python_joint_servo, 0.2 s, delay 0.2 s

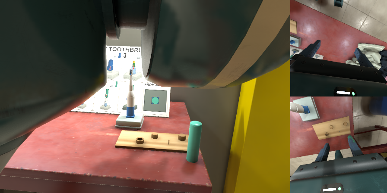R joints 89 60 -81 110 -88 98 58, 427 -275 192, -1 0 -100, -13 -99 0, 60. L joints 91 46 -64 111 -79 115 -112, 399 196 294, 0 0 -100, 0 100 0, 110. Torso joints 334. Base. Camera -99 -166 301, 96 -7 -28, -6 -100 3
right.servo_j([1.553, 1.050, -1.413, 1.918, -1.529, 1.714, 1.004])
right.gripper.move(0.060)
left.servo_j([1.593, 0.802, -1.114, 1.937, -1.374, 2.003, -1.961])
left.gripper.move(0.110)
torso.move(0.334)
base.move(0.000, 0.000, 0.000)

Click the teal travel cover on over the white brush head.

right.servo_j([1.436, 1.328, -1.439, 2.141, -1.590, 1.592, 0.933])
